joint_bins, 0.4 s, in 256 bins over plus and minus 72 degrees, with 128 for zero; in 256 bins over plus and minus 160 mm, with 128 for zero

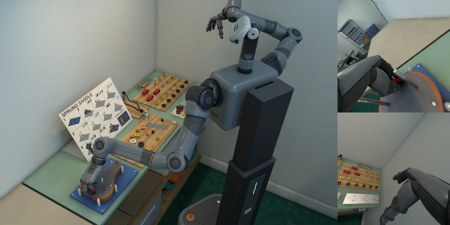R joints 61 87 -32 123 80 -85 53, 551 -253 498, 0 0 -100, 100 0 0, 96, tips 17 -13 122, 29 106 123, 6 107 125, -18 107 121. L joints -20 27 32 91 -6 -88 88, 195 713 77, -4 3 -100, 49 -87 -5, 12, tips 16 -32 123, 25 -60 125, 6 -60 125, -14 -43 56. Torso joints 756. Base. Camera -789 953 1287, 65 -44 -62, -54 -84 3

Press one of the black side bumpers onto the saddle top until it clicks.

128 128 128 128 128 128 128 255 128 128 128 128 128 128 128 128 128 128 128 128 128 128 128 128 128 128 128 45 128 129 128 128 126 128 128 127 128 128 129 131 128 128 128 128
